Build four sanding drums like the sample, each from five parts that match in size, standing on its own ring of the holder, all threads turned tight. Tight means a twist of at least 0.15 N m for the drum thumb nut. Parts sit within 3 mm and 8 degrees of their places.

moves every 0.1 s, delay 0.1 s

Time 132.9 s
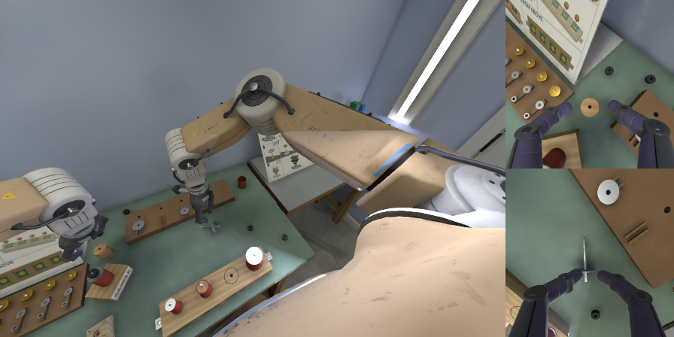C543 R458635328501600499518501598020t500482646i500518647e506533324 L378631303452587512524500597049t500533646i500467646e405537250

R492513496501496501500 L501530498e502535499
R498508498 L501522497e504525500
L502513499e505517501
R501499500500500500500
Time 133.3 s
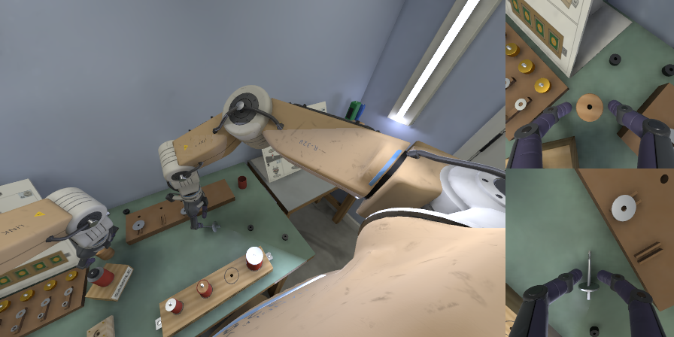C543 R454640327500600500513500599020t500482646i500518647e501539319 L378643302452587512524500597049t500533646i500467646e407551250

L501500499
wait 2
L501498498
hold
R502498499
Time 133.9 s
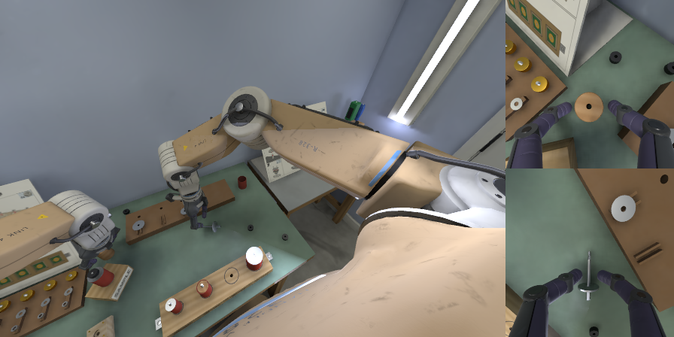C543 R454640327500600500513500599020t500482646i500518647e500539319 L378644303452587512524500597049t500533646i500467646e407553250

hold
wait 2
R501508499500499500500t500503499i500496499
R501517498500498501500t500506498i500491497
R501520498t500502499i500497499
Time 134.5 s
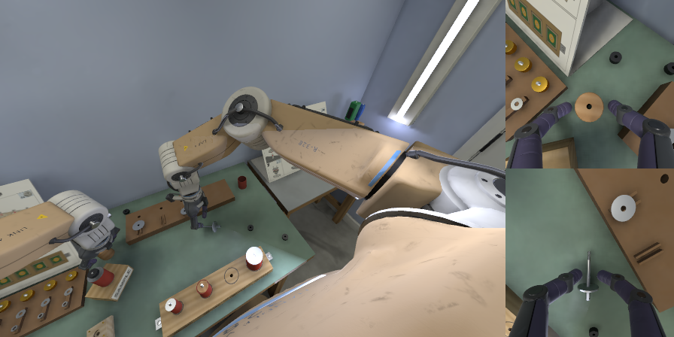C543 R454640327500600500513500599020t500482646i500518647e500540319 L378644303452587512524499597049t500533646i500467646e407553250

R501520499t500504499i500494498
R501513499500500500500t500498501i500504501
R502507499
Ri500504502
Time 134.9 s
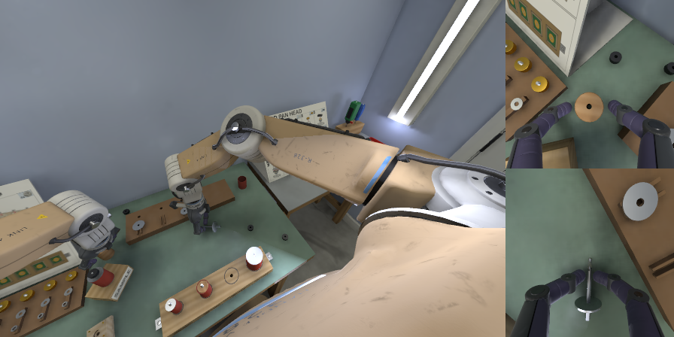C543 R454650327500600500511500599009t500486645i500512645e499547317 L378644303452587512524499597049t500533646i500467646e407553250

hold
R501499499
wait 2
Rt500504500i500496500
hold
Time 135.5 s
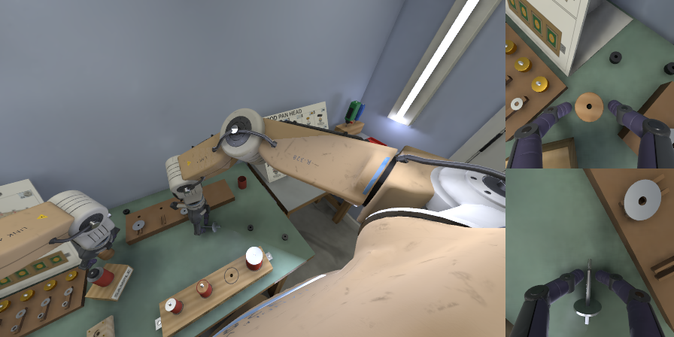C543 R454651327500600500511500599015t500484646i500515646e499547317 L378644303452587512524499597049t500533646i500467646e407553250

Rt500504500
Rt500504500i500495500
Rt500504500
Rt500504500i500496500
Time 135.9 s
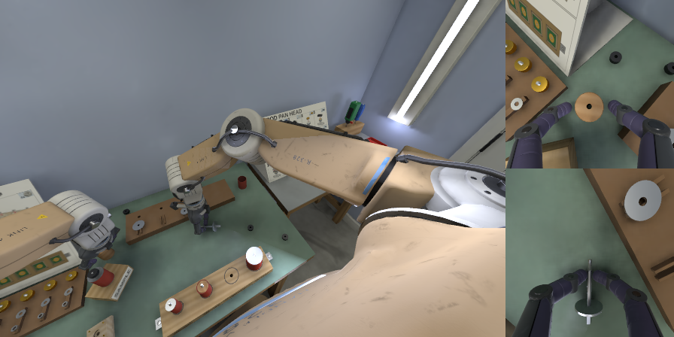C543 R454651327500600500511500599007t500488646i500512646e499547317 L378644303452587512524499597049t500533646i500467646e407553250

Rt500500501i500499500
Rt500502499i500496498
hold
Rt500503499i500495498
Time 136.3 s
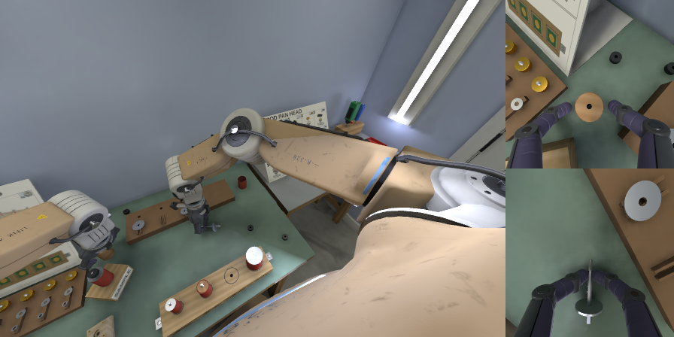C543 R454651327500600500511500599004t500490646i500510647e499547317 L378644303452587512524499597049t500533646i500467646e407553250

hold
R502499499
hold
hold
R502496499
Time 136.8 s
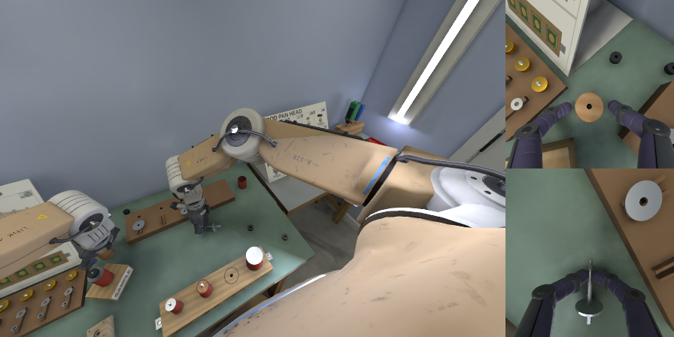C543 R454651327500600500511500599003t500491646i500510646e499547317 L378644303452587512524499597049t500533646i500467646e407553250

R502493499
R501489500
R502486499
R504485499
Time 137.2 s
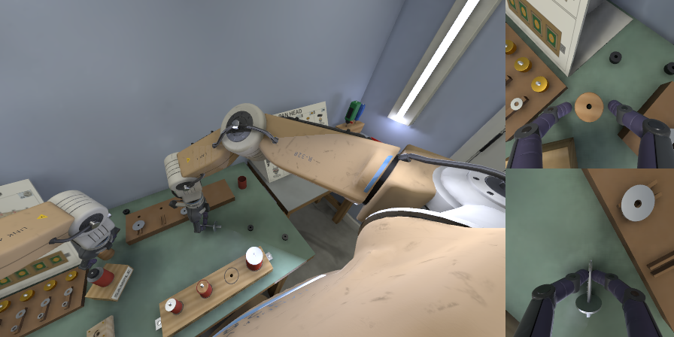C543 R454648327500600500511500599003t500491646i500510646e499545317 L378644303452587512524499597049t500533646i500467646e407553250

R505484499
R507484499
R509484498
R510484498
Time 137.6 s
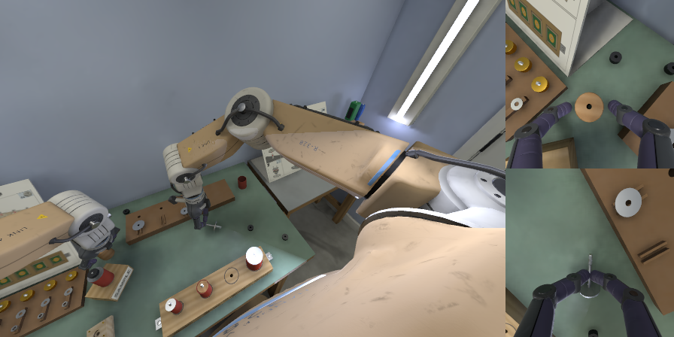C543 R456641327499600500511500599000t500492646i500507645e502540320 L378644303452587512524499597049t500533646i500467646e407553250

R511485498
R512487498
R512488498
R513489498
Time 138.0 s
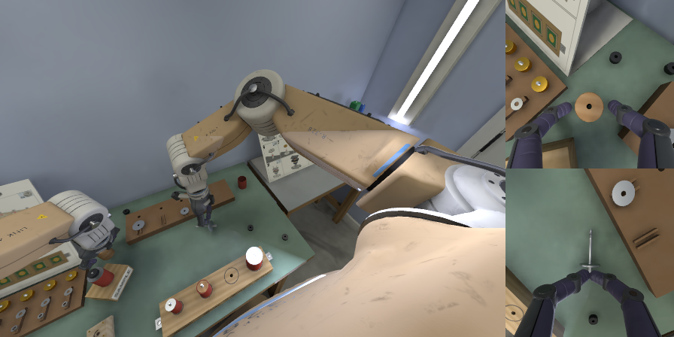C543 R460636326499600500511500599000t500492646i500507645e506534324 L378644303452587512524499597049t500533646i500467646e407553250

R512492498
R507495498
hold
hold
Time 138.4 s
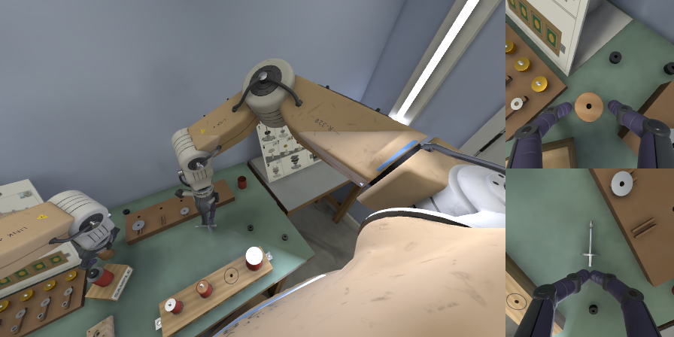C543 R463633326499600500511500599000t500492646i500507645e509530326 L377644303452587512524500597049t500533646i500467646e407553250

R501499499
R501499499500501500500
R500499499500509500500t500499500i500501500
R500500499500520500500t500494500i500506501
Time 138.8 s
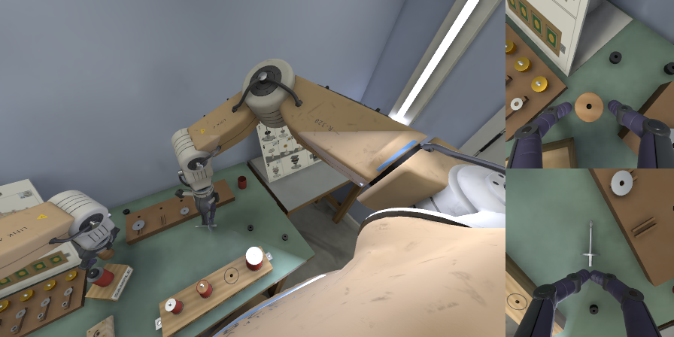C543 R464633326500600500514500599000t500492646i500507645e509531326 L378644303452587512524499597049t500533646i500467646e407553250

R499501500500531500500t500491500i500509501
R497501500500540500500
R497501499500544500500
R497500499500546500500
